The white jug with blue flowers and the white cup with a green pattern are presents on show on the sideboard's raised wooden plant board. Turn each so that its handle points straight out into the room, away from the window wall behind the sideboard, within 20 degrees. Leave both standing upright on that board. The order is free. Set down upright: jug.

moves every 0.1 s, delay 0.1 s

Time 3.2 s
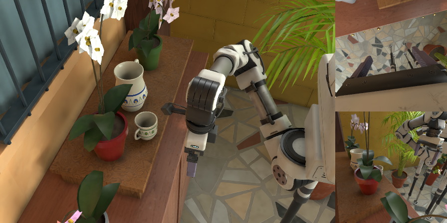C547 R520684387498600503523497597110e557660460

hold
R499501502500501500500
R498502505501504501493
R495505510502508501500
R492507515503513502492
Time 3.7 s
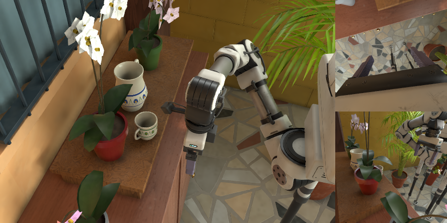C547 R519684388497600504527497596103e558660461

R490509518503516503500
R489509519503517503493
R489509520504517503500
R488509521504518503493
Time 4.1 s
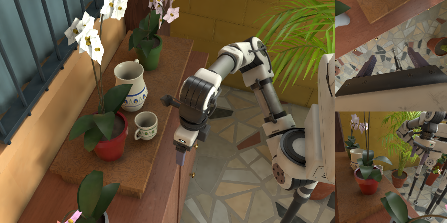C547 R514689397495599511552493585088e565658463

R489510521504518503500
R489509521504518503492e505501503
R489509520504517503500e502504504
R489510520504517503493e504501502
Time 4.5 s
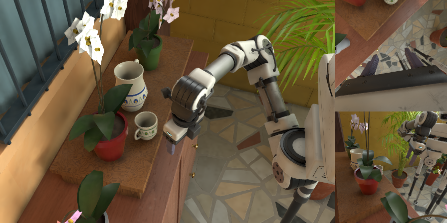C547 R510692405495598517570492571073e568658463

R490510520504517503500e503501502
R490509520504517503493e497507504
R489509520504518503500e497507504
R489510521504518503492e500502501
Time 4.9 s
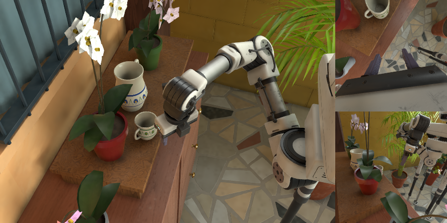C547 R505697415496597525588492547059e568660465

R490509520504517503500
R490509520504517503493
R490509520504518503500
R490509521504518503500e498502501
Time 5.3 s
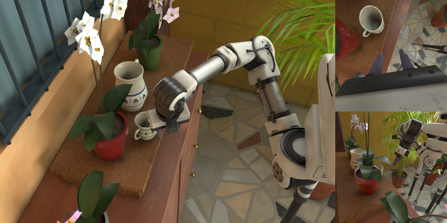C547 R500701424499595531597494521044e569659464

R490509520504517503500e493511505
R490510520503517503500e492511504
R490510520504517503500e495504501
R490509520504517503500
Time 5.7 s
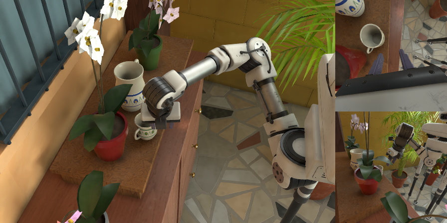C547 R496705433504593535600498495044e566662465

R490509519504517503500
R490509518504517503500
R492507515503513503500
R495505510502509502500
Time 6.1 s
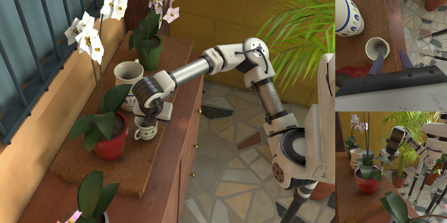C547 R492709441509592539596503472044e565661464

R498503506501505501500
R499501502
hold
hold
R497506500
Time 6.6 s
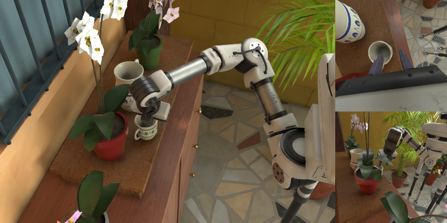C547 R492709442510592539595504468044e564661464

R494513502
R496517505
R500518507
R503518508
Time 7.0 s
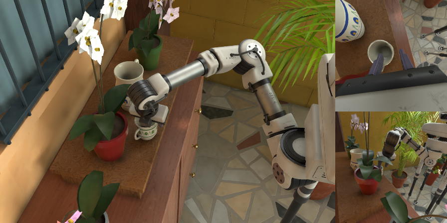C547 R490714443510592539595503468044e563663465

R503518507
R501515506
R501510504
R501505503
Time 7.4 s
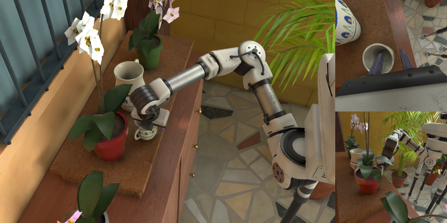C547 R491722446510592539595504468044e564667468

hold
hold
R500500500500500500460
R500500500500500500460
R500500500500500500460
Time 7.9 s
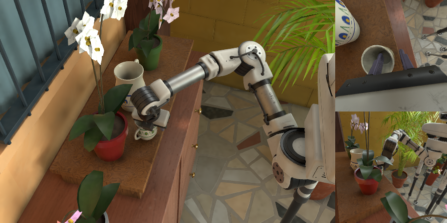C547 R491723447510592539595504468044e565667468

hold
R500500500500500500466
hold
hold
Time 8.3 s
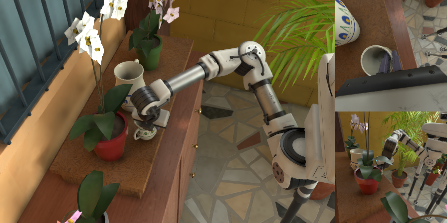C547 R491723447510592539595504468009e565667468

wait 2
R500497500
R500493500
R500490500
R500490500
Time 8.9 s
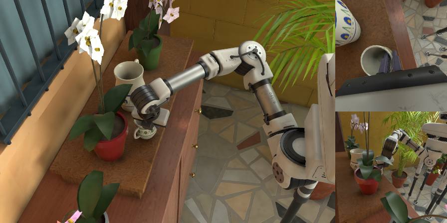C547 R491720447510592539595503468008e565666467

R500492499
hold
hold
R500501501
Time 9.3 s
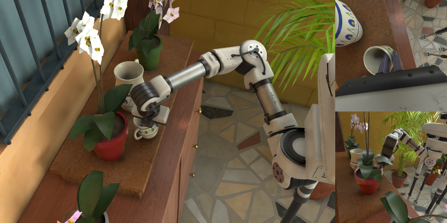C547 R491718447510592539595503468011e565665467

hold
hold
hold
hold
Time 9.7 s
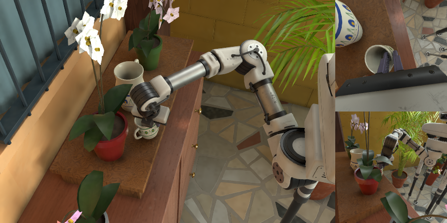C547 R491719447510592539595504468013e565665467

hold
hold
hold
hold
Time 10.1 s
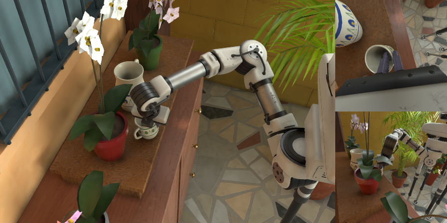C547 R491719447510592539595504468005e565665467

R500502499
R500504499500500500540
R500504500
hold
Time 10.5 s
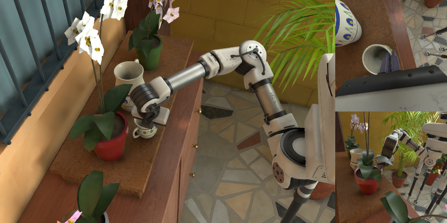C547 R491720447510592539595503468004e565666467

hold
hold
hold
hold
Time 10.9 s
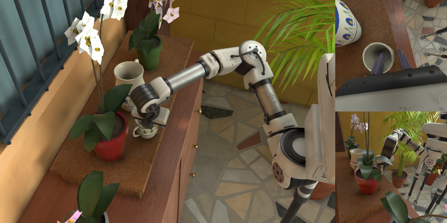C547 R491720447510592539595503468044e565666467

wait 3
R500502502
R500505504
R501506504
R501505503
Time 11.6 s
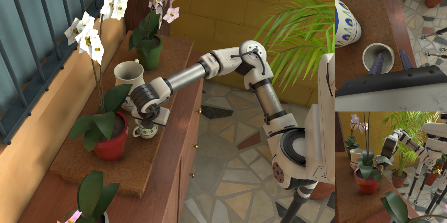C547 R491721448510592539595503468044e565667468

R500503502
hold
hold
R500500499500500500460
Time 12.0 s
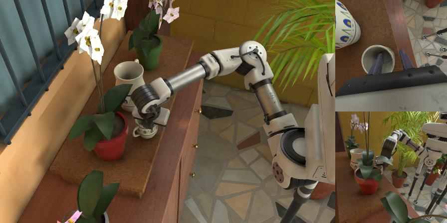C547 R491722449510591539595503468044e565667468

R500500500500500500460
R500500500500500500460
R500500500500500500460
hold
hold
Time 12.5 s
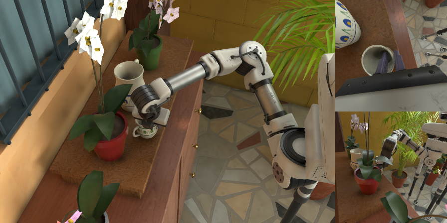C547 R491722448510591539595503468012e565667468

hold
R500497500
R500494500e500501500
R500491500
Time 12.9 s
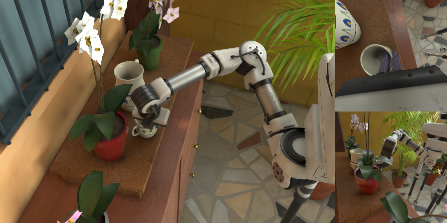C547 R491722448510592539595503468007e565667468

R500490500
R500492500
hold
hold
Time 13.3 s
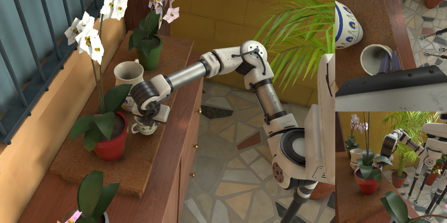C547 R492719448510592539595503468007e566666468

hold
R500499501500498500500
R500499503500494501500
R500500505500489501500
R501500507500485500500
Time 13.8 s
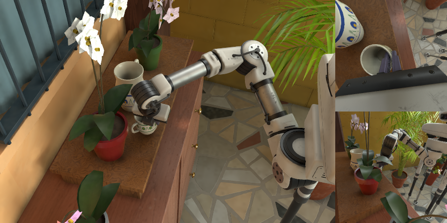C547 R491719449508592539596503472007e567666468

R500499507500483500500
R499499507500482501500
R499500507501482500500
R499499508501482500500
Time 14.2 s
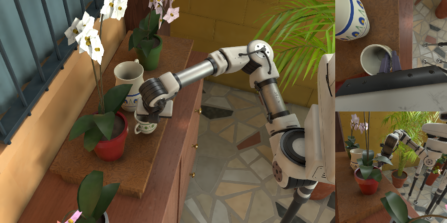C547 R491719452497592540600504499007e573669472

R499499507500482500500
R498500507499482501500
R497500507500482501500
R497500507500481500500
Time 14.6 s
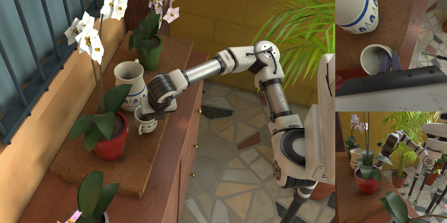C547 R491719456486591538597504526007e580672475

R497499506500481500500
R497499506500482501500
R497499505500482501500
R496499505500482501500
